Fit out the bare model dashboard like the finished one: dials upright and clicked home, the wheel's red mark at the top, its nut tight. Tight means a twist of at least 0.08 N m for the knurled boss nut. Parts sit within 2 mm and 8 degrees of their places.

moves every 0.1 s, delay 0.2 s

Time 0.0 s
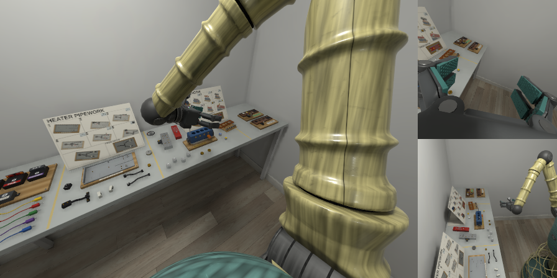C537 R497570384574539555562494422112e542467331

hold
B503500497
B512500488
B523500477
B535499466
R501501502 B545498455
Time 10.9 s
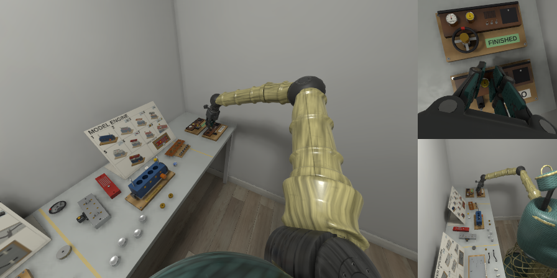C537 R498637481480593531584500554019e585542379

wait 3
R500501499
R501503499
R502505499
R502507499
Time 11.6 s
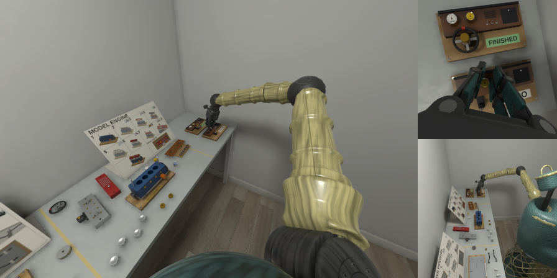C537 R498638481480593531584500554019e585543379

R501508499
R500507499
R499505499
R499504499
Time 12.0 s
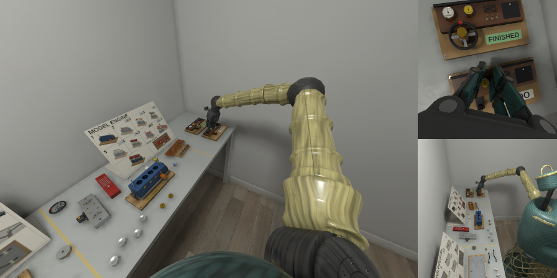C537 R499642481480593531584500554019e585544379

hold
hold
R500503500
R500505500
R500506500
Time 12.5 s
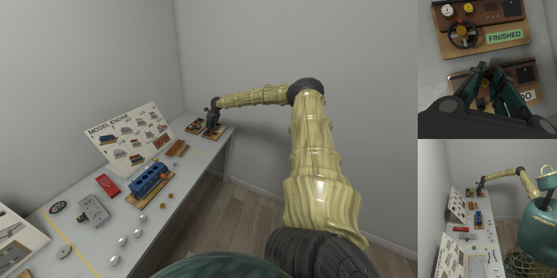C537 R499642481480593531584500554019e585544380

R500507500
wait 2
R500505500
R500502500
R500499500
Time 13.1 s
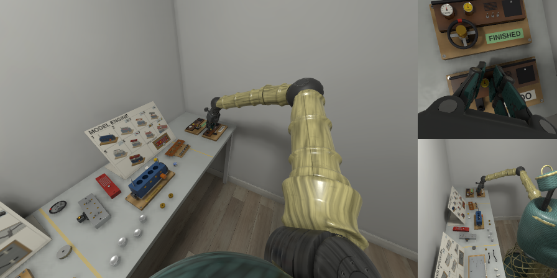C537 R499642481480593532584500554019e585544380

R499497500e503502499
hold
hold
R499497499500500500510
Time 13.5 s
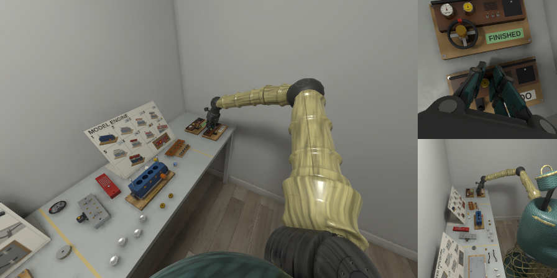C537 R499642481480593531584500554019e585545379

R499497499500500500509
hold
R500499499
R500500500
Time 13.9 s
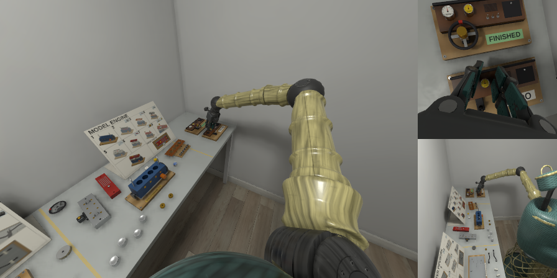C537 R499642481480593531584500554028e585545379

hold
hold
hold
R500495499
R500489499
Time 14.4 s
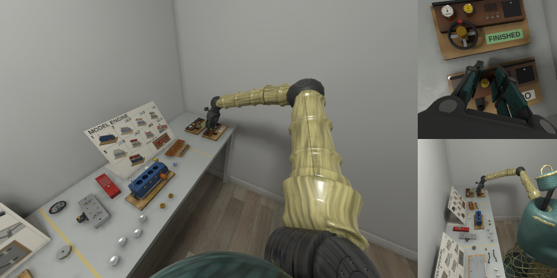C537 R499642481480593531584500554028e585545379

R498482498501501500500
R495477495501502501500
R486478487501504501500
R477484479502508501526
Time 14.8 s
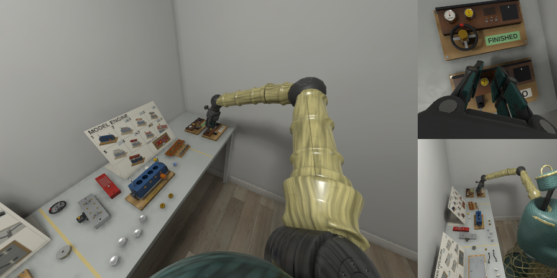C537 R499636481480592532585500553028e586541378

R468490472503511501500e487478497
R462493467504513501500e481476498
R461494465504514501500e475474498
R460494464504514501500e470473498
